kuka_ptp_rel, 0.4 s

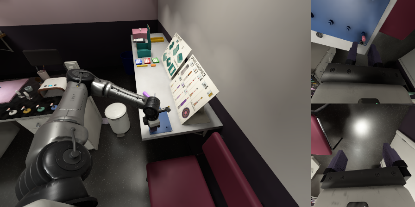R joints 23 62 -32 103 64 -90 26, 443 -438 21, 0 0 -100, 0 -100 0, 94. L joints 39 86 -63 122 75 -72 32, 347 442 56, 0 0 -100, -9 -100 0, 30. Torso joints 312. Base. Head 65 46. Camera 194 73 662, 30 63 -72, 91 -43 0

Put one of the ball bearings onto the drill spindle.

L: PTP_REL {A1 4.21, A2 -1.58, A3 -7.71, A4 -2.35, A5 -2.08, A6 2.97, A7 0.10}
